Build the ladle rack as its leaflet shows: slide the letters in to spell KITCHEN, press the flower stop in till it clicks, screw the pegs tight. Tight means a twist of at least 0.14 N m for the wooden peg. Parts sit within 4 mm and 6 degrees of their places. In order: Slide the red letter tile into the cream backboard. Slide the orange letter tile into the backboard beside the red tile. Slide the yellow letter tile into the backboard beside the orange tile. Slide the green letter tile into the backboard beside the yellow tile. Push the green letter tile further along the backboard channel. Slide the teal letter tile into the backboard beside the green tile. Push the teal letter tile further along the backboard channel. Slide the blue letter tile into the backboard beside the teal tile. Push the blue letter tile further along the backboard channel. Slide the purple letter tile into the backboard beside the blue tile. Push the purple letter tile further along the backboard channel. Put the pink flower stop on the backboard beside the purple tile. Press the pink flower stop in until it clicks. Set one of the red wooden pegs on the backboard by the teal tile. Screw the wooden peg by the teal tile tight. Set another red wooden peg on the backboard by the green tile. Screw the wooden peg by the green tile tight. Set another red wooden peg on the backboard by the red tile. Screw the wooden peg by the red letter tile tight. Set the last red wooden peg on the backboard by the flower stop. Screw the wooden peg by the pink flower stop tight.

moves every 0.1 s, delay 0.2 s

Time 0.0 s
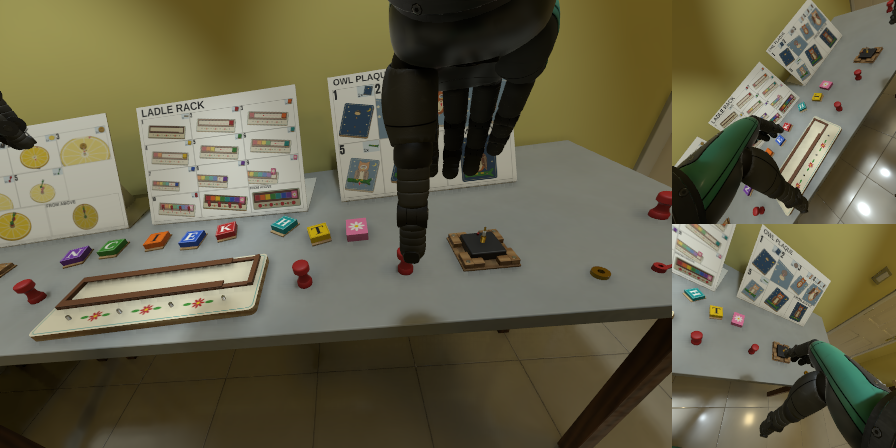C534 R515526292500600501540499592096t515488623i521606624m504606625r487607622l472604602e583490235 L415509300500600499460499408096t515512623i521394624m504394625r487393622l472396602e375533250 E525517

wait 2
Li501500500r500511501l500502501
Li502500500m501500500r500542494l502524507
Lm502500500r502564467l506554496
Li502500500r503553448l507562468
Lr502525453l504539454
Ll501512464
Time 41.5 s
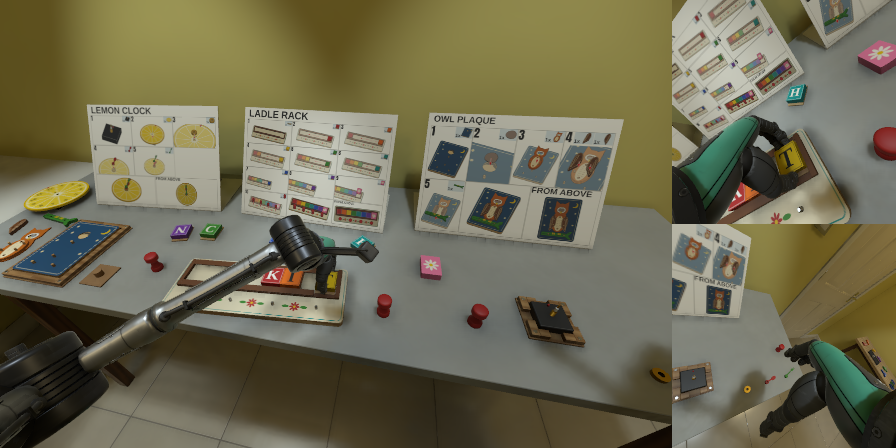C539 R620554292500600500584500554096t515488623i521606624m504606625r487607622l472604602e628532202 L494613340502600499486499401040t515480624i524425626m506425625r490457556l478458551e415583277 E511532

Lt500497500i500501500m500501500
Lt500501500i500499500m500499500
Lt500501500i500498500m500499500
Lt500502500i500498500m500498500
Lt500502500i500497500m500498500
Lt500505500i500494500m500495500r500501501l500501501
Li500494500m500495500r500501502
Li500494500m500495500r500502506l500501504
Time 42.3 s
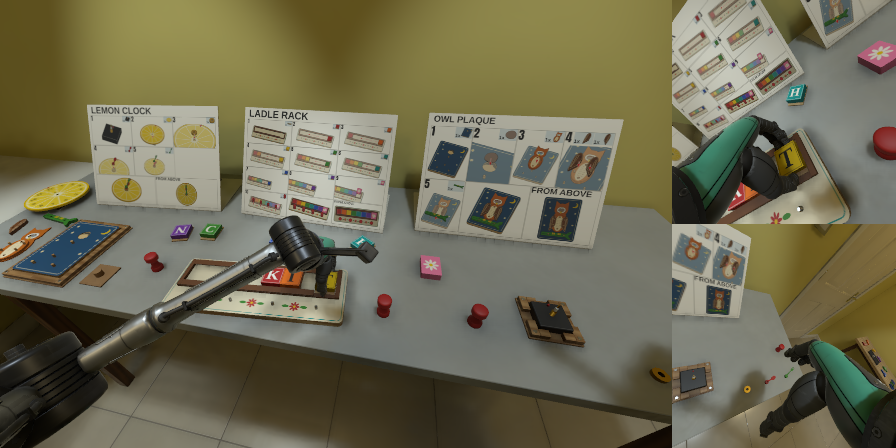C539 R620554292500600500584500554096t515488623i521606624m504606625r487607622l472604602e628532202 L494613339502600499486499401046t514484624i524423625m506423625r490457556l478459551e415583277 E511532

Lt501501500m500495500r500501504l501501504
L501500500t501502500i499496500m500494500r500503504l501501506
L505497500501500500500t501503500m500494501r500502503
L511494500m500495501r500501503l500501504
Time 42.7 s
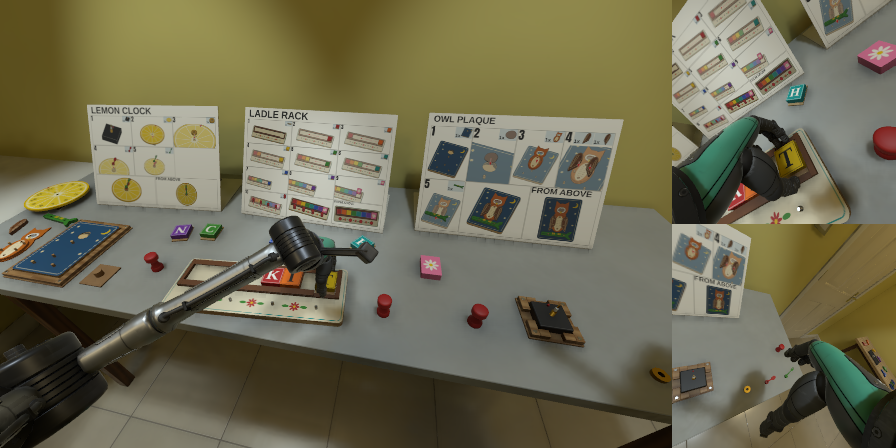C539 R620554292500600500584500554096t515488623i521606624m504606625r487607622l472604602e628532202 L495613339502600499486499401055t515487624i524417625m506417625r490459561l479460555e415583277 E511532

L519493500i500501500m500500501r500500502l500500502
L523496502m500503500r500500502
L519499511i501502500r500500502
L510500519r500499501
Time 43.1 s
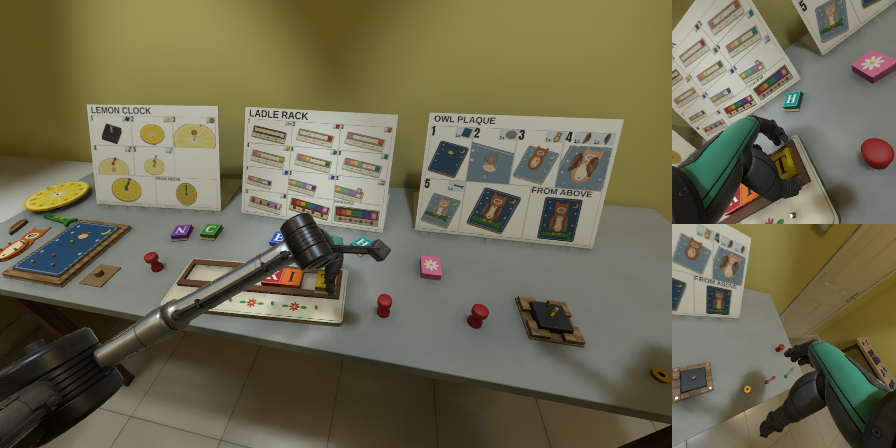C539 R620554292500600500584500554096t515488623i521606624m504606625r487607622l472604602e628532202 L501612340502600500486500401059t515489624i523416625m506415626r490461564l479461559e421584279 E511532

L500500520r500499501
L491500515m500501500
L473501510e480493497
L458500507
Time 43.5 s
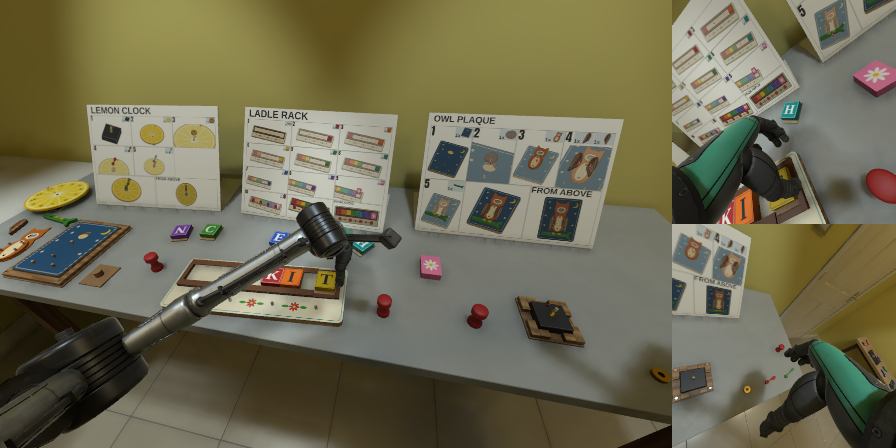C539 R620554292500600500584500554096t515488623i521606624m504606625r487607622l472604602e628532202 L502612347502600500486500401058t515489624i524417625m506416626r490460566l479461559e424583282 E511532

L456500506
L464500505
L480500503
L493499501t499500500
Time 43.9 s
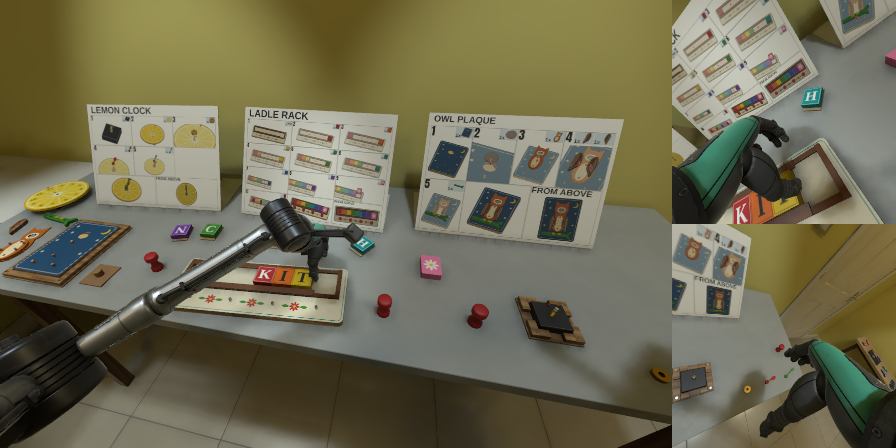C539 R620554292500600500584500554096t515488623i521606624m504606625r487607622l472604602e628532202 L487612350502600500486500401058t516490624i524417625m506417626r490460566l479461559e412580278 E511532

hold
hold
hold
L498489500
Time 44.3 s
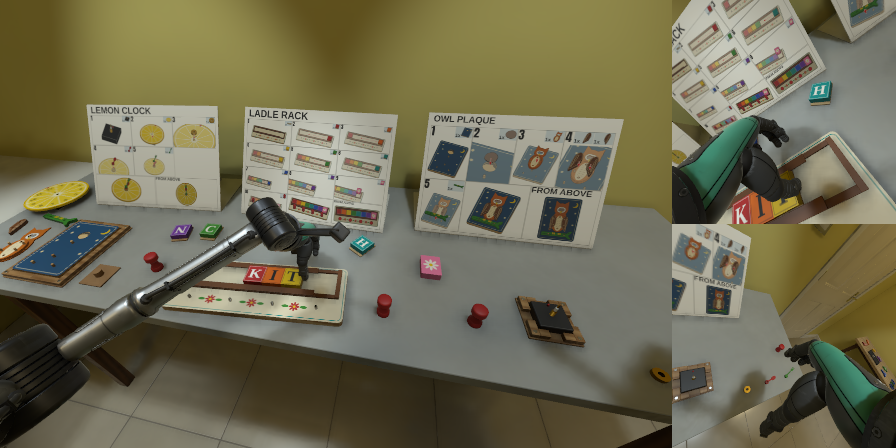C539 R620554292500600500584500554096t515488623i521606624m504606625r487607622l472604602e628532202 L485612350502600500486500401058t515489624i524417625m506417626r490460566l479461559e410579277 E511532

L495477502t500502500i500498500m500497500
L481473510500499500500
L466477517t500502500
L455485522
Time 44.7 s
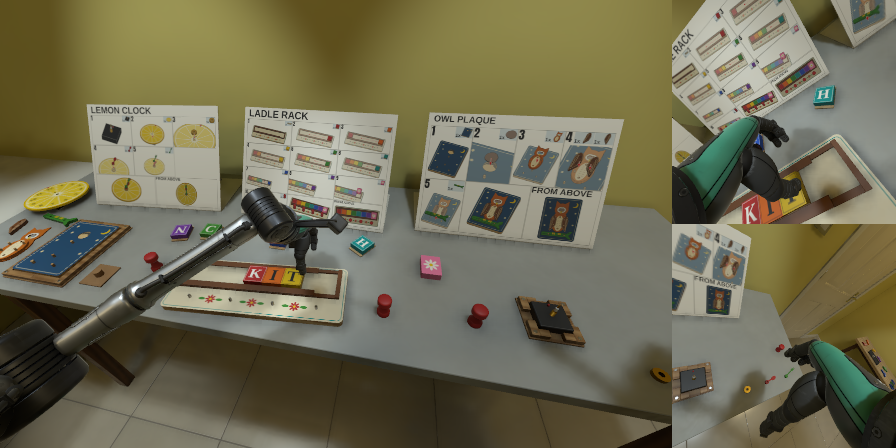C539 R620554292500600500584500554096t515488623i521606624m504606625r487607622l472604602e628532202 L482605351502600500486500401060t515491624i524416625m506415626r490460566l479461559e409577278 E511532

L452492524500499500500
L451497524e480485493
L451498523500499500500e482485494
L451498524e486487494
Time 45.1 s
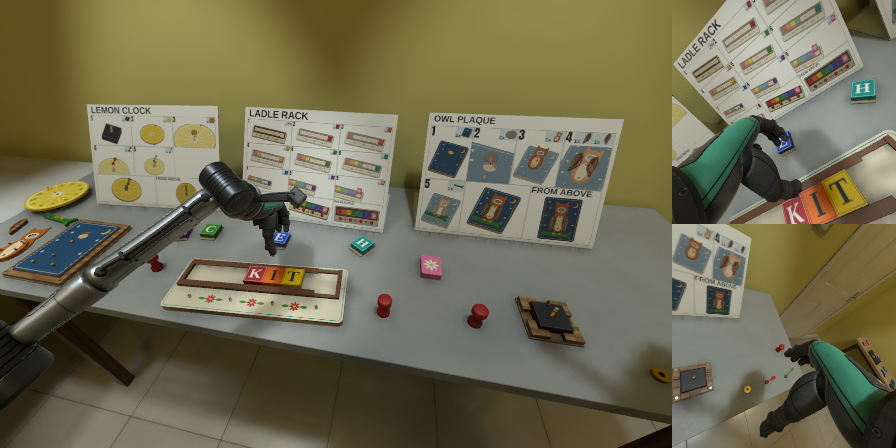C539 R620554292500600500584500554096t515488623i521606624m504606625r487607622l472604602e628532202 L463601361502600499488500401062t515491624i524415625m506414626r490460566l479461559e401571276 E511532

L452499523501498500500e490490496
L452499523
L452500523
L451499524500499501500
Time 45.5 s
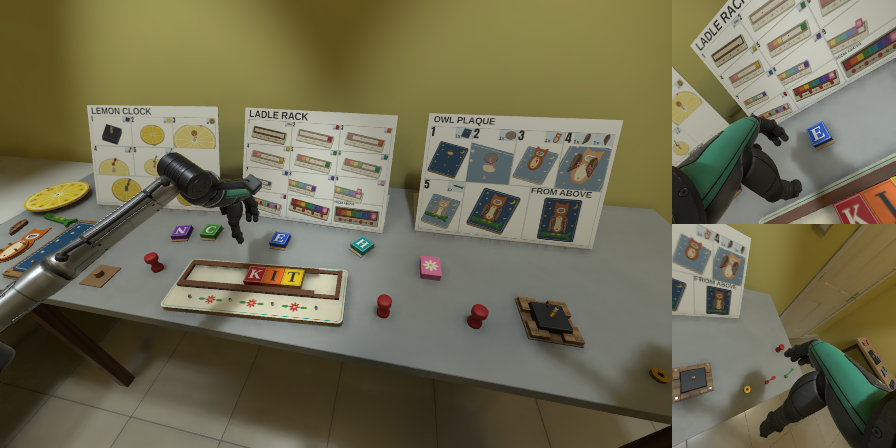C539 R620554292500600500584500554096t515488623i521606624m504606625r487607622l472604602e628532202 L443601371502600500489500401062t515491624i524415625m506414626r490460566l479461559e396566274 E511532

L452499524500498501500
L452500523
L453503522
L457508520500499500500
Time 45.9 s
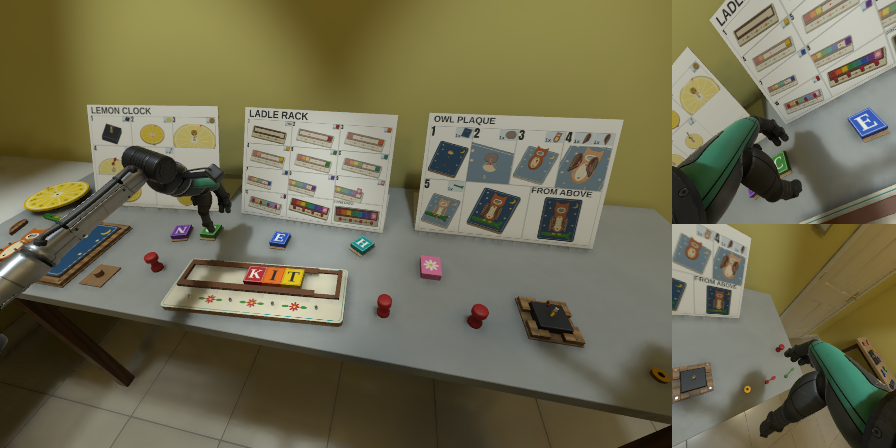C539 R620554292500600500584500554096t515488623i521606624m504606625r487607622l472604602e628532202 L423601381501600499491500400062t515491624i524415625m506414626r490460566l479461559e397564276 E511532

L464512517
L476516512
L488516506
L496511502
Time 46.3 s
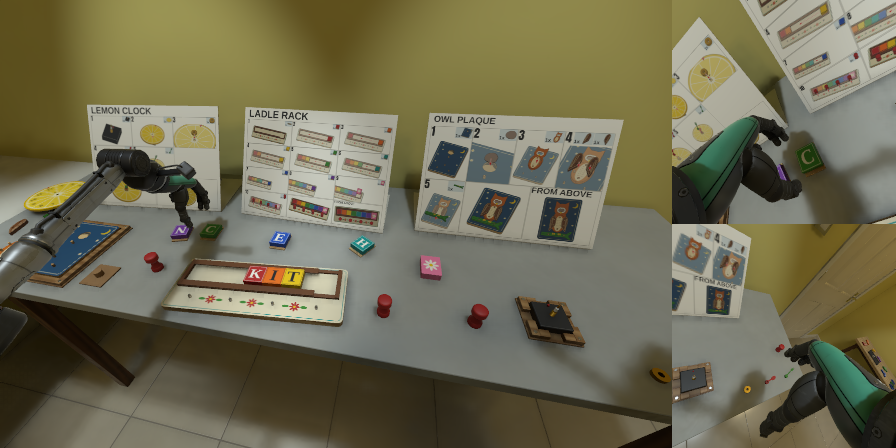C539 R620554292500600500584500554096t515488623i521606624m504606625r487607622l472604602e628532202 L408605389502600499492499400062t515491624i524415625m506414626r490460566l479461559e400563281 E511532

hold
hold
hold
L500500500
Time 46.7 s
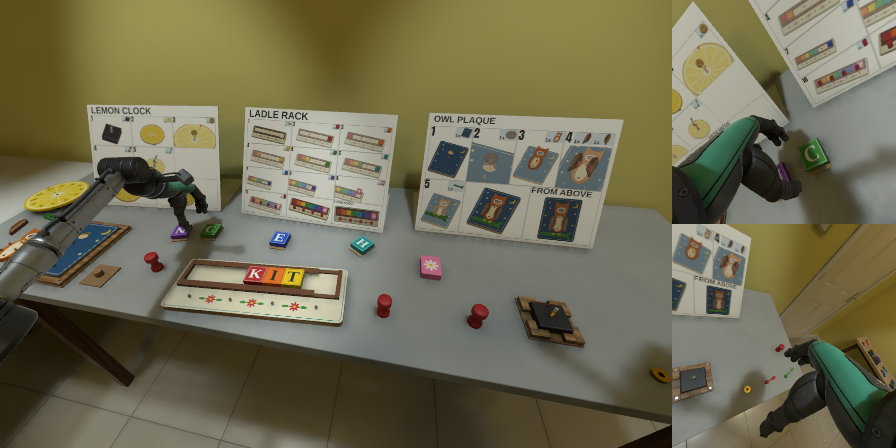C539 R620554292500600500584500554096t515488623i521606624m504606625r487607622l472604602e628532202 L407608389501600500492500400062t515491624i524415625m506414626r490460566l479461559e401564281 E511532

L501501500
L508502500500502500500
L515505500500504500500
L518509500499505501500
L516512500499505501500
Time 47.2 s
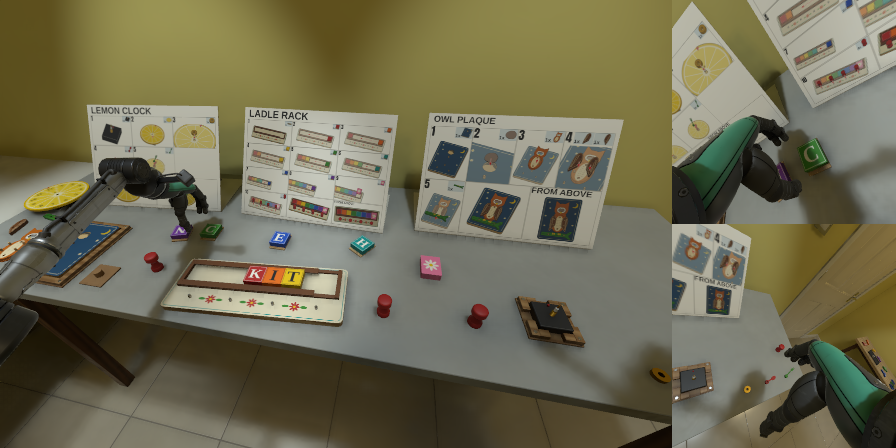C539 R620554292500600500584500554096t515488623i521606624m504606625r487607622l472604602e628532202 L409609389501600500490500400062t515491624i524415625m506414626r490460566l479461559e402564281 E511532

L510513500
L505513500t500497500i500503500m500503500
L501510500t500491500i500509500m500509500
L500507500t500487500i500512500m500512500
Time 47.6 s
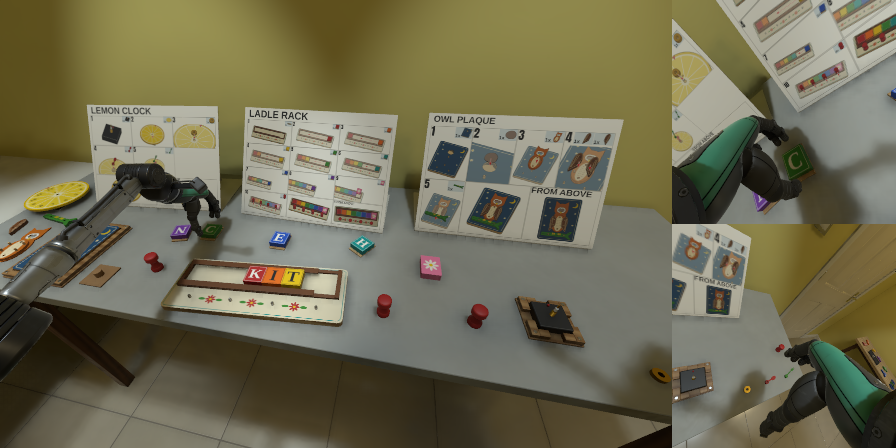C539 R620554292500600500584500554096t515488623i521606624m504606625r487607622l472604602e628532202 L415614389500600499485499401062t515491624i524415625m506414626r490460566l479461559e404566282 E511532

L500505500t500488500i500512500m500513500
L500503499t500499500i499501500m500501499
Lt501496500i499502500m500502499r500500499l500500499
Lt501491498i499503499m500503498r500500497l500500497
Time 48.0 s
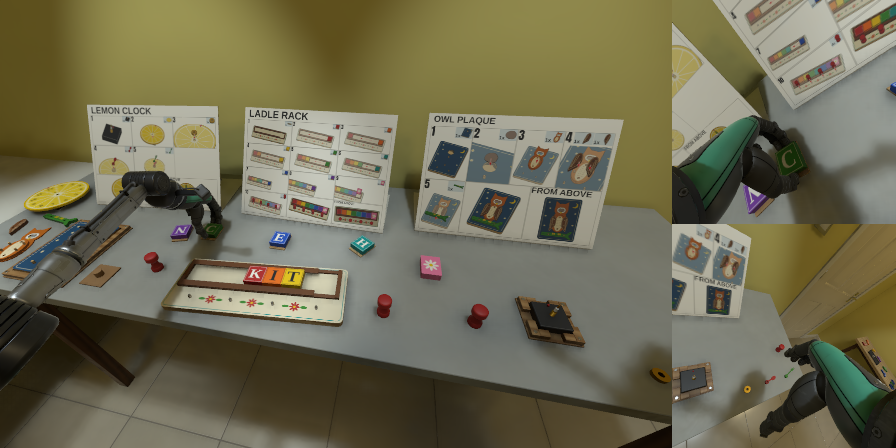C539 R620554292500600500584500554096t515488623i521606624m504606625r487607622l472604602e628532202 L415617390500600499485499401041t515482625i524426626m506426626r490460566l479461559e405567282 E511532

Lt501489498i500505499l501500497
L500500500t501488498i500507499m500506499r500500497
L500498500r500500497l501499498
L501487500l500500498
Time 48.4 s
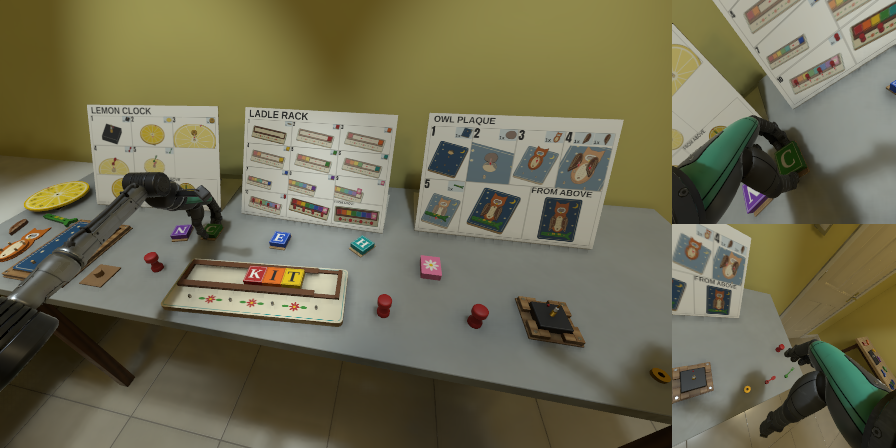C539 R620554292500600500584500554096t515488623i521606624m504606625r487607622l472604602e628532202 L415617389500600499485499401040t515480624i524426625m506425625r491460563l479461557e404567282 E511532

L504474498t500489498r500500497l500500498
L516465491r500500497l500500498
L530464482e484493489
L541472475r499499498l500499498
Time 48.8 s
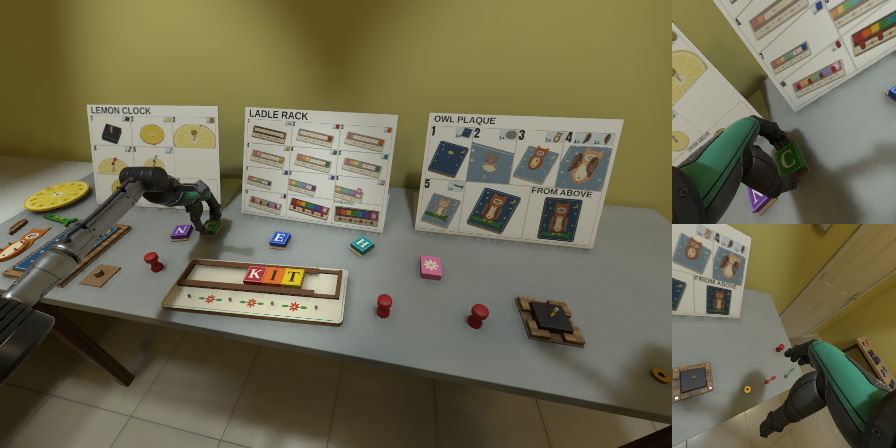C539 R620554292500600500584500554096t515488623i521606624m504606625r487607622l472604602e628532202 L416610388500600499485499401040t515481624i524426625m507426625r491460560l479460554e402565281 E511532

L547482471
L550490469500500499500
L551495469r500499499l500499499
L552498469
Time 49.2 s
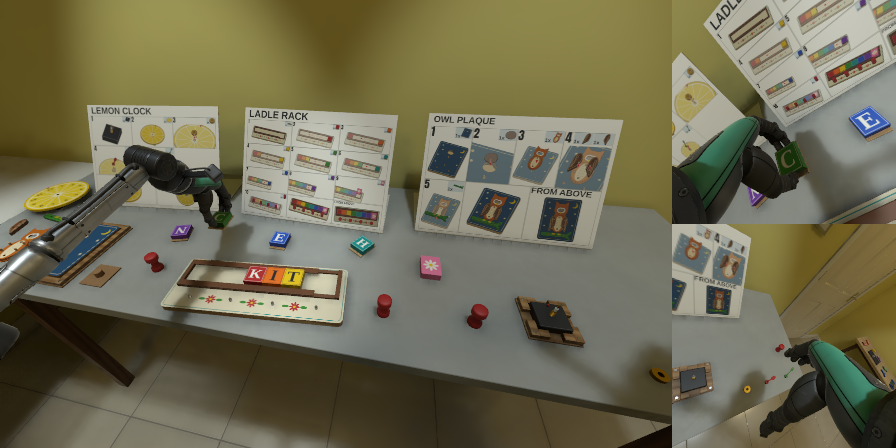C539 R620554292500600500584500554096t515488623i521606624m504606625r487607622l472604602e628532202 L433600378500600499485499401040t515481624i524426625m507426625r490459558l479459552e397565276 E511532

L552499469
L552500469t501489498r500499499
L551501468
L551501468
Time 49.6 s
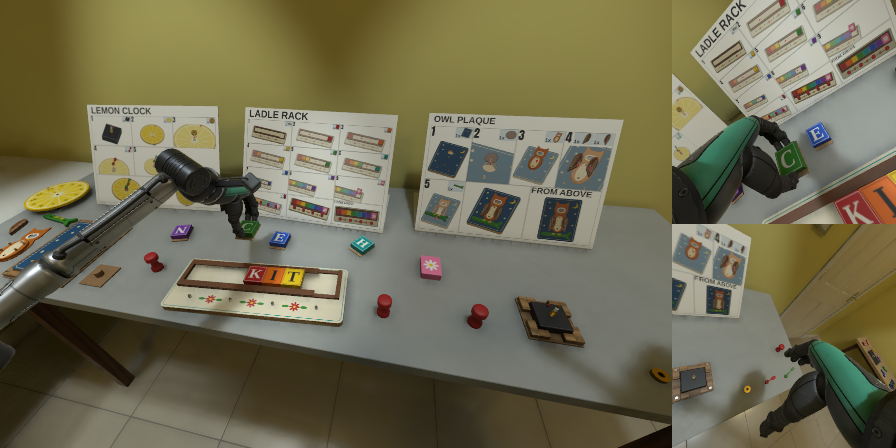C539 R620554292500600500584500554096t515488623i521606624m504606625r487607622l472604602e628532202 L454599365501600500485500401040t515481624i524426625m507426625r490459557l478458551e398569275 E511532

L551500469e517510508
L551501469500499499500e520511510
L550503470
L546508472
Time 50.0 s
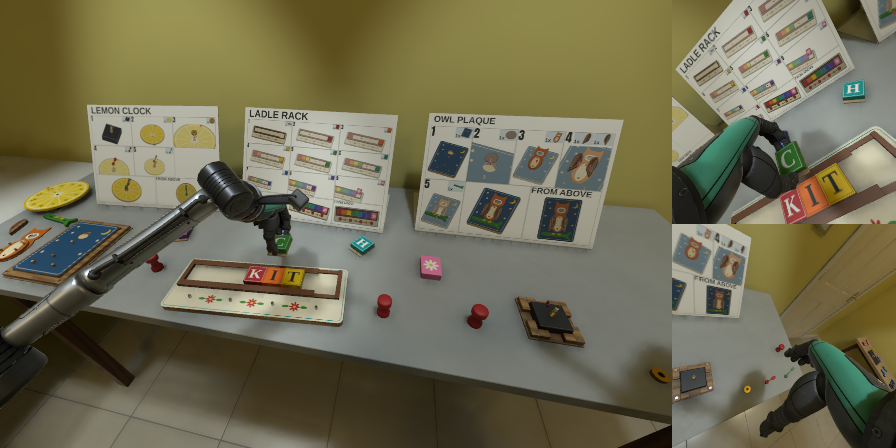C539 R620554292500600500584500554096t515488623i521606624m504606625r487607622l472604602e628532202 L475599352501600500485500401040t515481624i524426625m507426625r490458556l478458551e405573278 E511532

L539512477
L526517484
L514518490
L505512496
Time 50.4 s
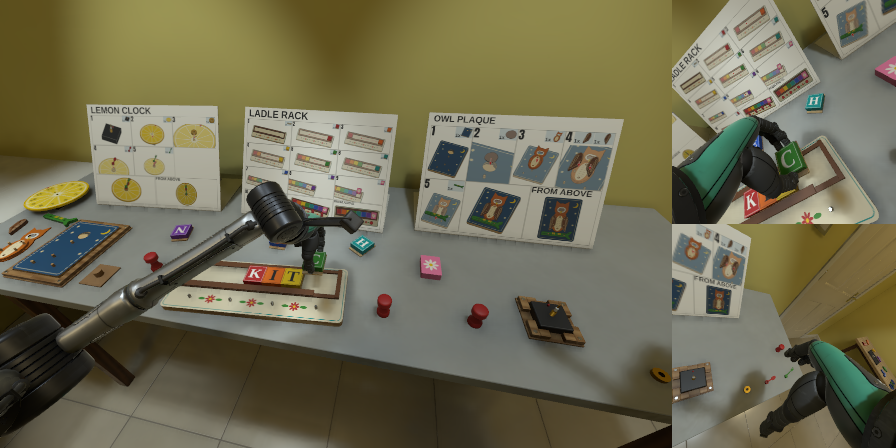C539 R620554292500600500584500554096t515488623i521606624m504606625r487607622l472604602e628532202 L492603341502600500486500401040t515481624i524426625m507426625r490458556l478458551e414579279 E511532

L501505499
hold
hold
L500505499500499497500
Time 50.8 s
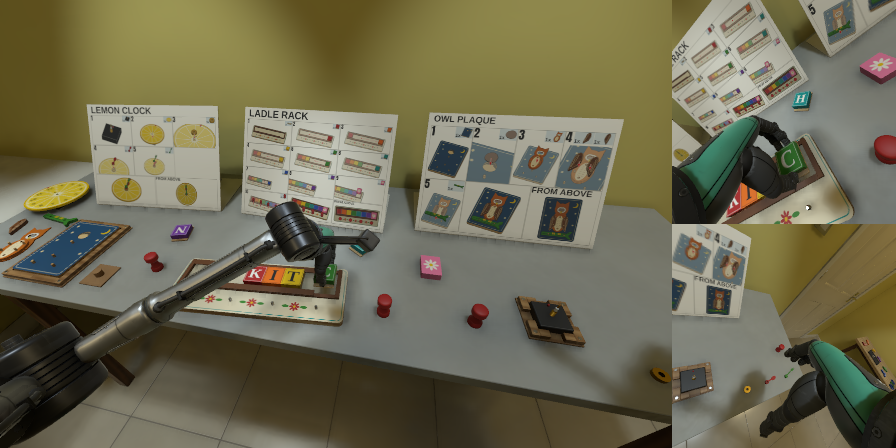C539 R620554292500600500584500554096t515488623i521606624m504606625r487607622l472604602e628532202 L494607339502600500486500401040t515481624i524426625m507426625r490458556l478458551e414581279 E511532

L500511498500498495500
L500512499500498496500
L499509500
L498505501
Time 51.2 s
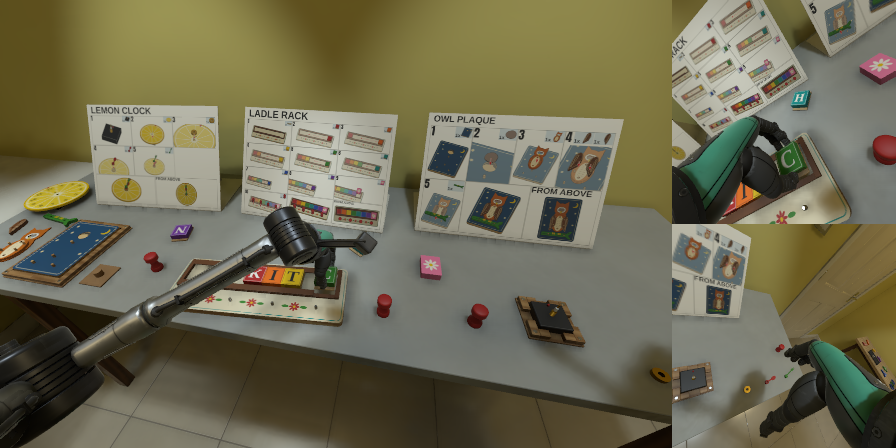C539 R620554292500600500584500554096t515488623i521606624m504606625r487607622l472604602e628532202 L495610339506600500488500401040t515481624i524426625m507426625r490458556l478458551e413582276 E511532

L497503500
L496501501
L497501501499500501500
L499502501498500504500
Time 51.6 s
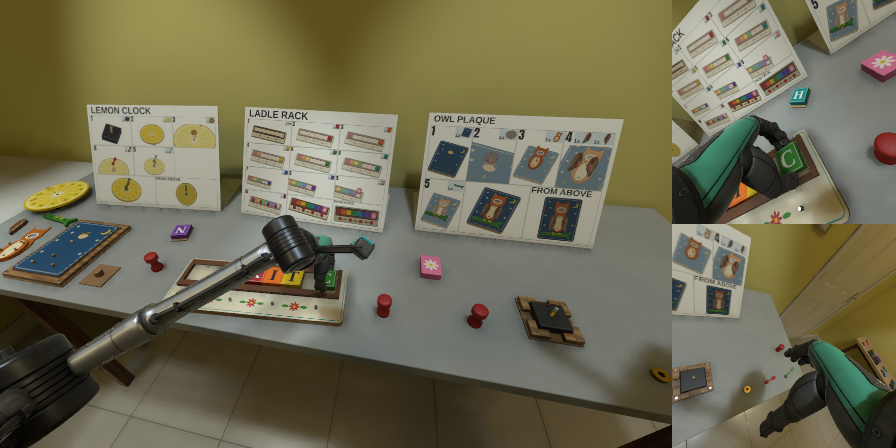C539 R620554292500600500584500554096t515488623i521606624m504606625r487607622l472604602e628532202 L494612339507600500488501401039t515480624i524426626m507426625r490458556l478458551e412582276 E511532

L501503501496500506500
L501503502497500505500
L501502503
L501502504
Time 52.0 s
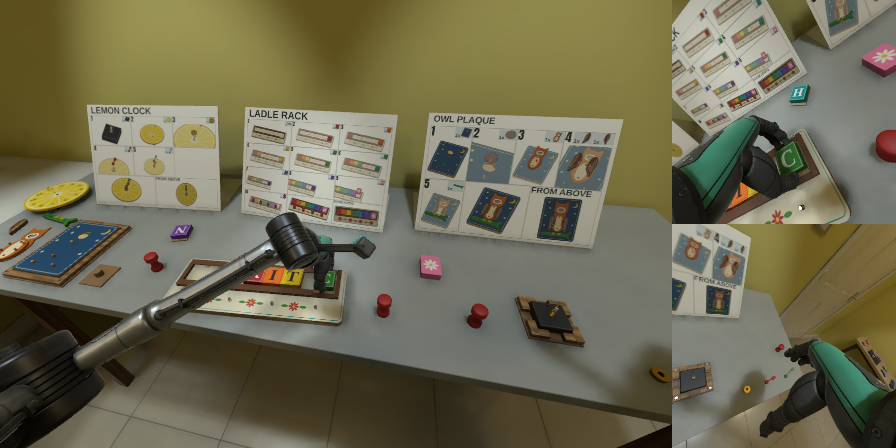C539 R620554292500600500584500554096t515488623i521606624m504606625r487607622l472604602e628532202 L494612340501600496488496401040t515481624i524426626m507426625r490458556l478458551e415582278 E511532

L501500503502500500500
L501501501504500499500
L501501499505500499500
hold
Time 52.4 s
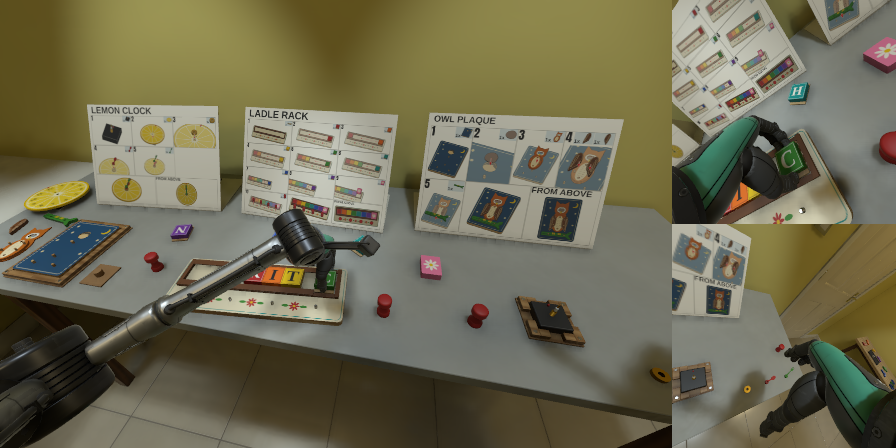C539 R620554292500600500584500554096t515488623i521606624m504606625r487607622l472604602e628532202 L494613341500600497488497401040t515481624i524427625m507426625r490458556l478458551e416582278 E511532

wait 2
Lt500494500i500503500m500502500
Lt500499500i500500501m500501500
Lt500501500i500499500m500499500
Lt500501500i500498500m500498500
Lt500502500i500498500m500497500
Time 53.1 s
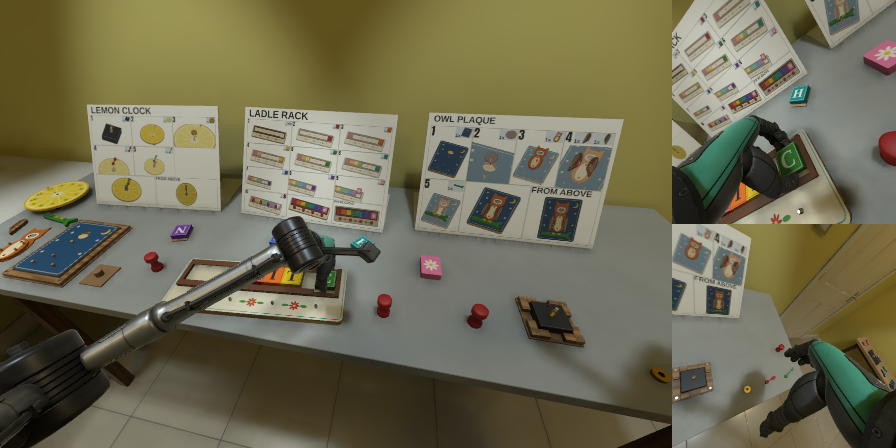C539 R620554292500600500584500554096t515488623i521606624m504606625r487607622l472604602e628532202 L494613341501600501488501401042t515483624i524426626m507425625r490458556l478458551e415582277 E511532

Lt500503500i500497500m500497500
Lt500504500i500495500m500495500r500501504l500501501
Lt500503500l501503503
Lr500503505l501502505
Lr500501505l500501503
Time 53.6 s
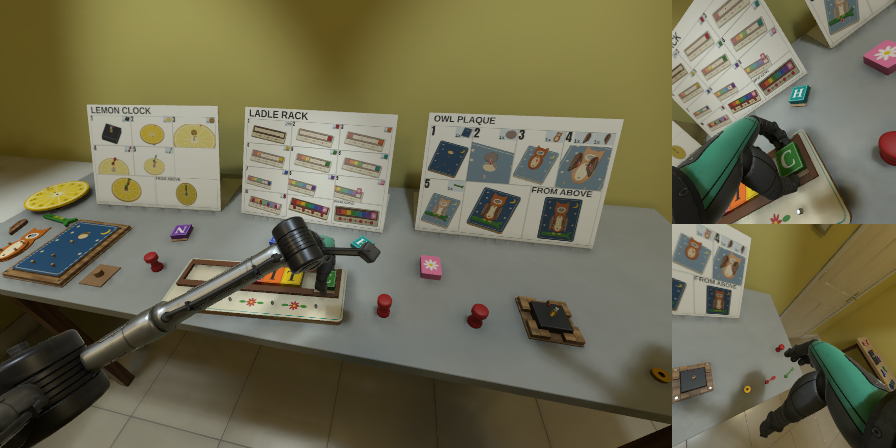C539 R620554292500600500584500554096t515488623i521606624m504606625r487607622l472604602e628532202 L494613341501600501488501401050t515486624i524421626m507421625r490459558l478459552e415582277 E511532

L503498499t500502500i500497500m500498500r500500504l500500502
L507495499499501500500r500499504l500500502
L514494499498501500500t500502500r500500502
L521496499r500500502l500500502
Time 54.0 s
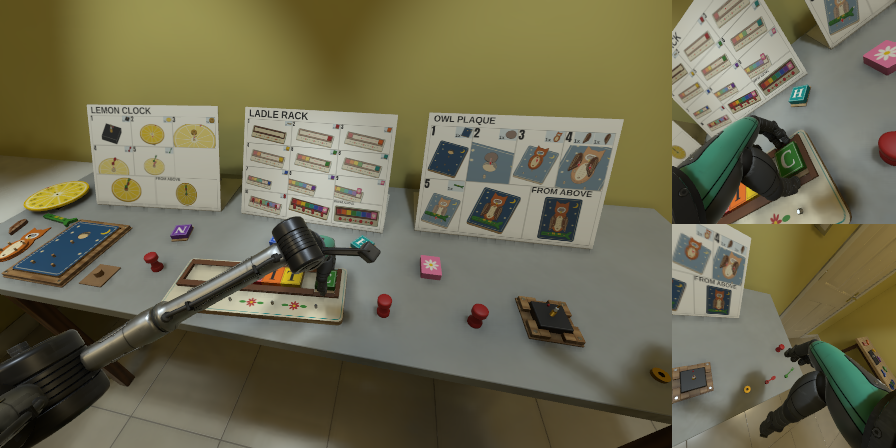C539 R620554292500600500584500554096t515488623i521606624m504606625r487607622l472604602e628532202 L495613340501600501488501401054t515488624i524419626m507419625r490460564l478461556e416583278 E511532

L522498505l500500502e519499511
L515499516
L505500521
L496501517
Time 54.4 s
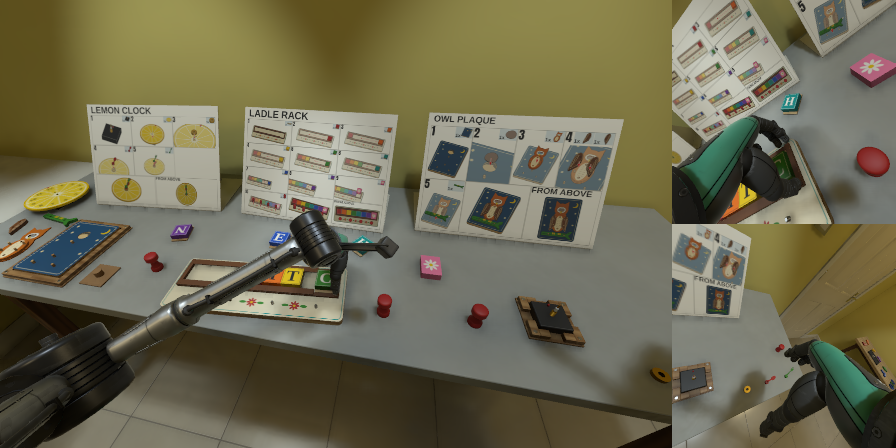C539 R620554292500600500584500554096t515488623i521606624m504606625r487607622l472604602e628532202 L503611342501600499487499401057t515489624i524417626m507418625r490460566l478461559e423582282 E511532

L482500512
L464500509
L456500506
L459500505
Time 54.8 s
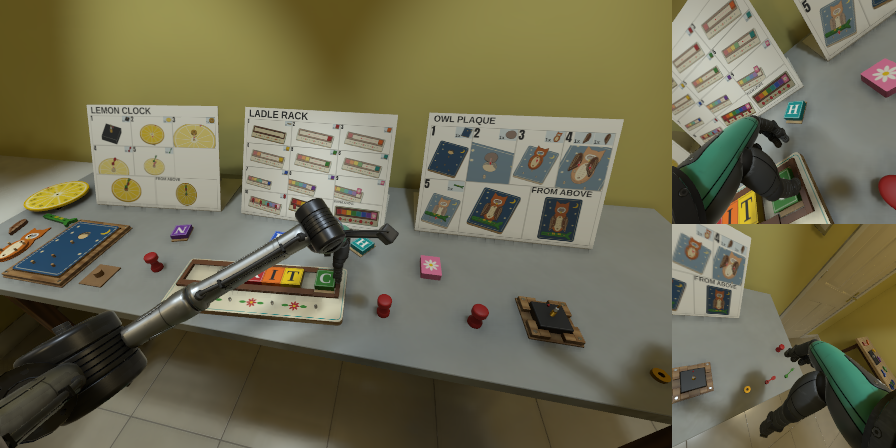C539 R620554292500600500584500554096t515488623i521606624m504606625r487607622l472604602e628532202 L499612348501600499487499401057t515489624i524417626m507418625r490460566l478461559e420581282 E511532

L472500503
L486500501
hold
hold
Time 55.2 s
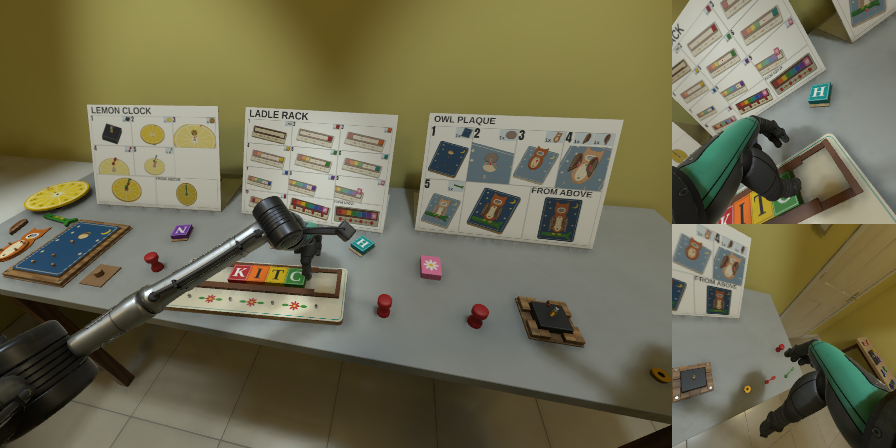C539 R620554292500600500584500554096t515488623i521606624m504606625r487607622l472604602e628532202 L485612350501600499487499401057t515489624i524417626m507418625r490460566l478461559e411579278 E511532

hold
L501489501
L504479503500502500500t500503500i499497500m500497500
L514474511500510499500
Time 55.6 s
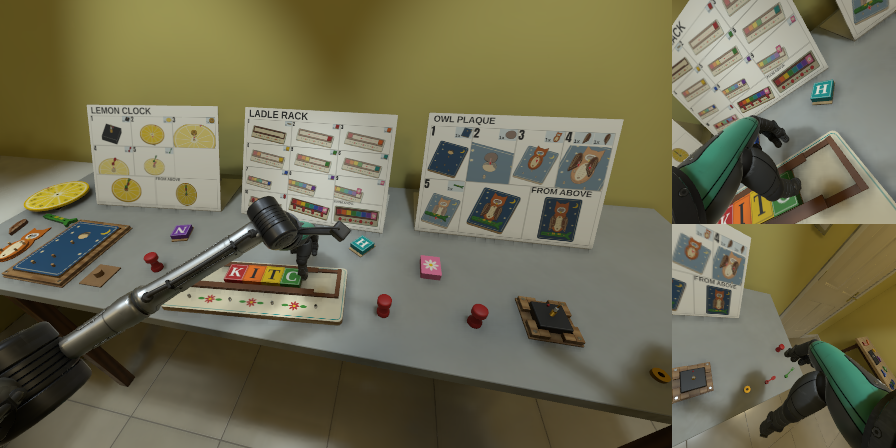C539 R620554292500600500584500554096t515488623i521606624m504606625r487607622l472604602e628532202 L484612350501600499487499401057t515489624i524417626m507418625r490460566l478461559e411579278 E511532

L525477519500518499500
L534484526501523499500
L537492528501525500500
L538499529501526500500
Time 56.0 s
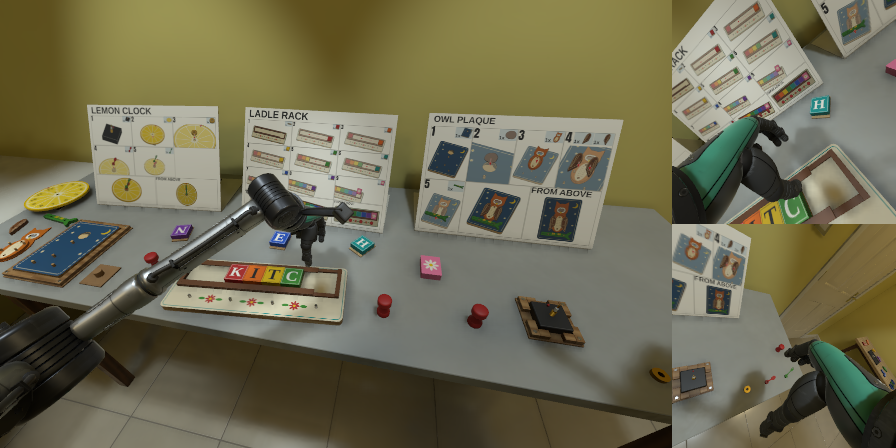C539 R620554292500600500584500554096t515488623i521606624m504606625r487607622l472604602e628532202 L491602356502600499471500404062t515492624i523415626m507415625r490460566l478461559e417575285 E511532

L538502529501525499500
L534508526501523499500
L529512522501520499500
L518516514501513499500
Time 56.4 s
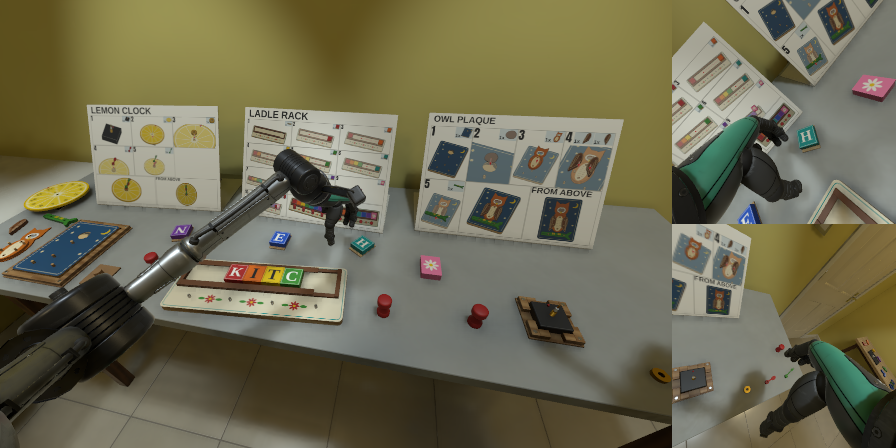C539 R620554292500600500584500554096t515488623i521606624m504606625r487607622l472604602e628532202 L507602368501600499439500421062t515492624i523414626m507415625r490460566l478461559e432571293 E511532

L509517507
L502512502
L500505500
hold
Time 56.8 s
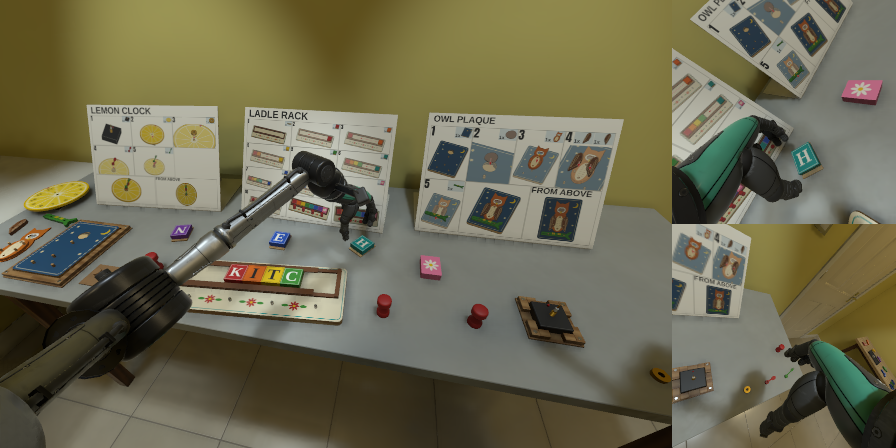C539 R620554292500600500584500554096t515488623i521606624m504606625r487607622l472604602e628532202 L513608373501600500428501431062t515492624i523414626m507415625r490460566l478461559e438571295 E511532

hold
L505505498500502501500
L510510496500503502500
L510514496
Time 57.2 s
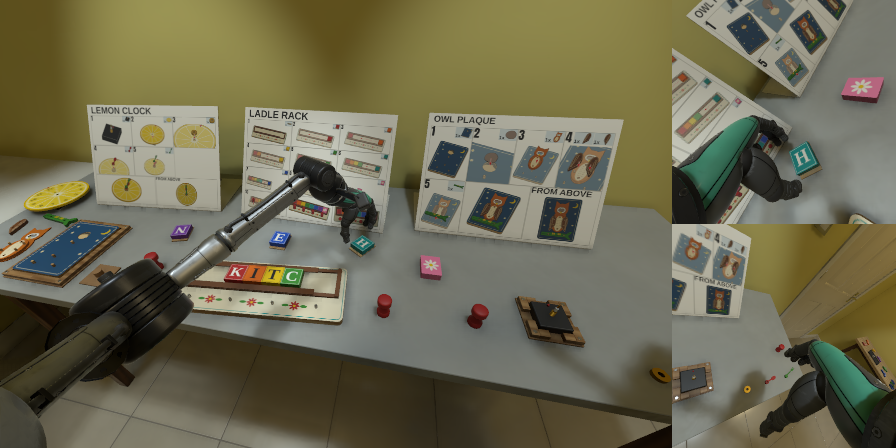C539 R620554292500600500584500554096t515488623i521606624m504606625r487607622l472604602e628532202 L514608373502600500428501431062t515492624i523414626m507415625r490460566l478461559e439571295 E511532

L505515497500501501500t500497500i500501500m500503500
L501513498t500491500i500506500m500508500
L500509499t500488500i500510500m500512500
L500506500t500488500i500510500m500512500
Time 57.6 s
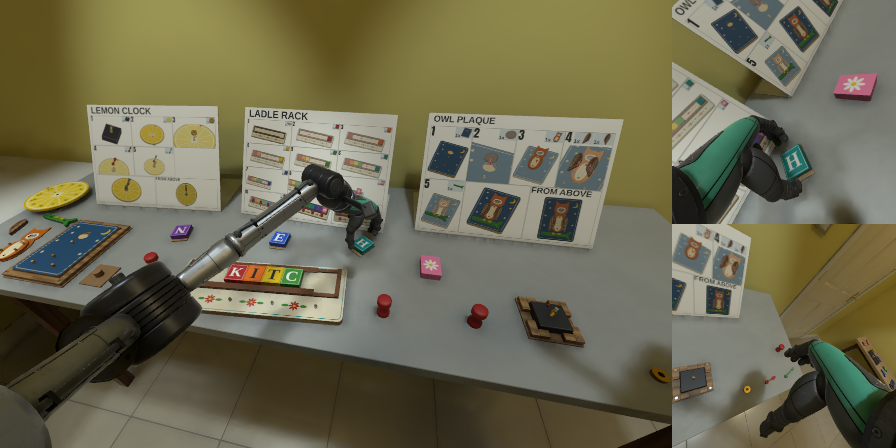C539 R620554292500600500584500554096t515488623i521606624m504606625r487607622l472604602e628532202 L516614371499600500426499433060t515491624i523415626m507416625r490460566l478461559e441572294 E511532

L500504500t500491500i500511500m500505500
Lt500502500i500507500m499500500
Lt500499499i500502499m500502499
Lt501494499i500503499m500505499r500500499l501500499
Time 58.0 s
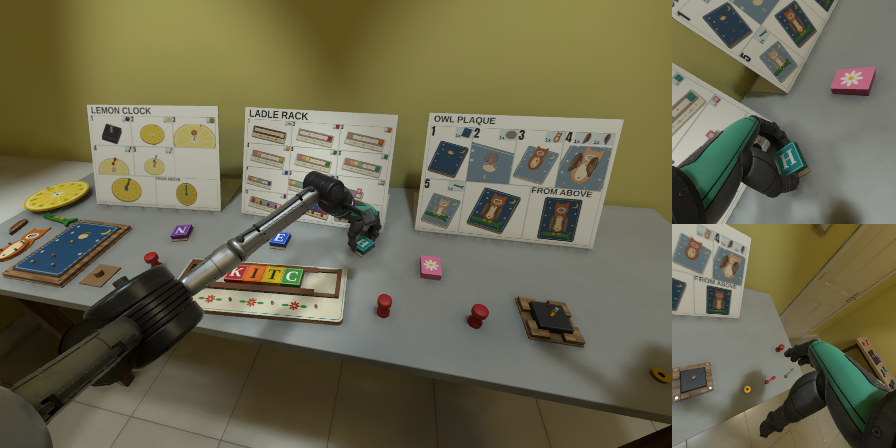C539 R620554292500600500584500554096t515488623i521606624m504606625r487607622l472604602e628532202 L517616372500600500426500433041t515482625i523426626m507426626r490460566l478461559e441573294 E511532

Lt501487498i500503499m500506498r500500497l501500497
L500498500t501487498i500504499
L500488499t501487498i500505499m500506498r500500497e496494503
L499475498500498500500i499506499m500507499r500500497l500500498
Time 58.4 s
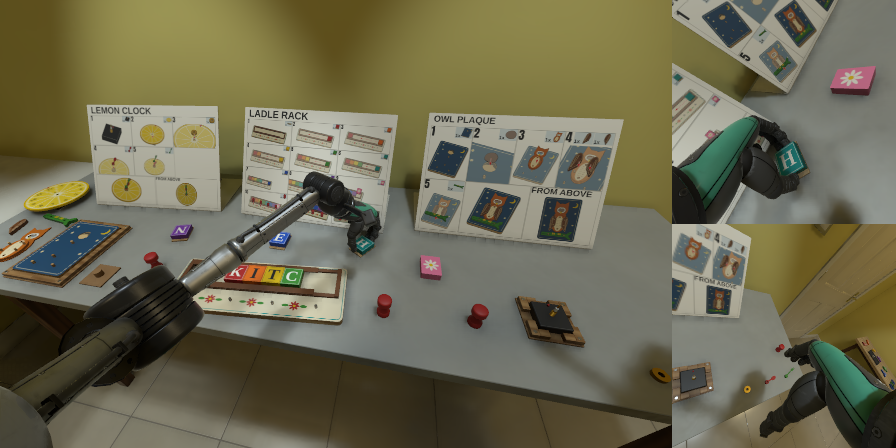C539 R620554292500600500584500554096t515488623i521606624m504606625r487607622l472604602e628532202 L517617372499600500426500433040t515482624i524427626m507427625r490460564l479461557e442573294 E511532

L493464490501490499500r500500497l501499498
L485461480500481499500r500500497l501499498
L476469468500476500500r500500497l500499498
L471480461500474500500
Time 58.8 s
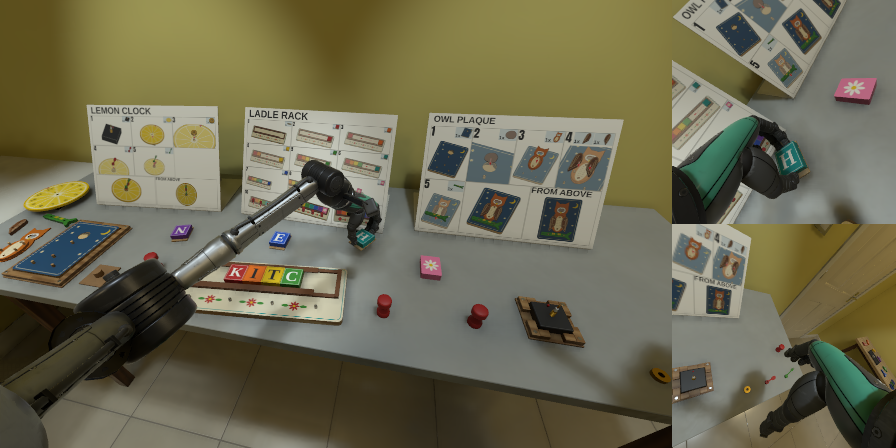C539 R620554292500600500584500554096t515488623i521606624m504606625r487607622l472604602e628532202 L515606369500600501432500427040t515481624i523427625m507427626r490460561l479460555e434571294 E511532

L469493457500474500500r500499497l500500498
L469500457499474500500
L471508460499476500500
L476513466499479500500m499507498r499499499l500499499
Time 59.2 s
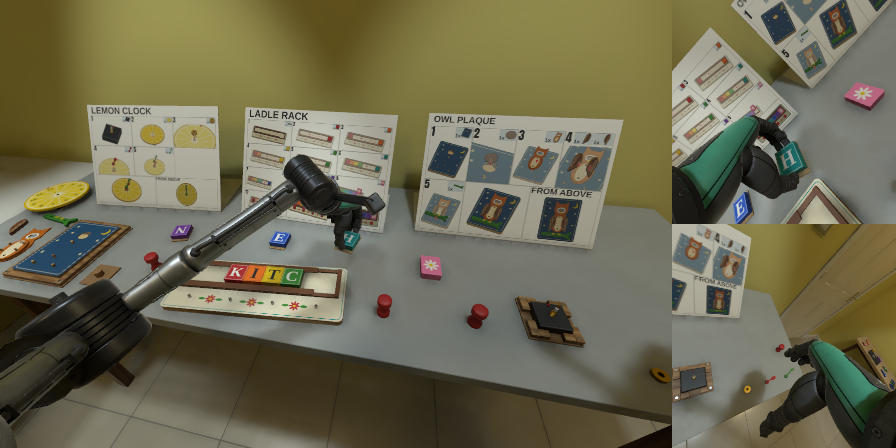C539 R620554292500600500584500554096t515488623i521606624m504606625r487607622l472604602e628532202 L503600353501600501462502407039t515482624i523427625m507427626r491460558l479460552e421576286 E511532

L484518478499486500500
L492519488e492504492
L496513496499498501500t501488498r500498499
L499505499
